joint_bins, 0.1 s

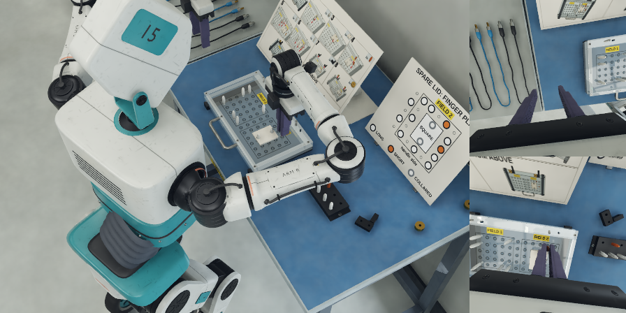R joints 99 37 -90 105 -82 93 -91, 436 -143 65, 0 0 -100, -36 -93 0, 8. L joints 102 41 -86 84 -82 103 -157, 514 241 129, 0 0 -100, -36 -93 0, 56. Torso joints 291. Base. Camera -398 -762 1402, 41 40 -82, 66 -75 -4

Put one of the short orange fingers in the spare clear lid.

127 128 127 128 127 127 128 0 128 128 128 128 128 128 128 111 128 128 128 128
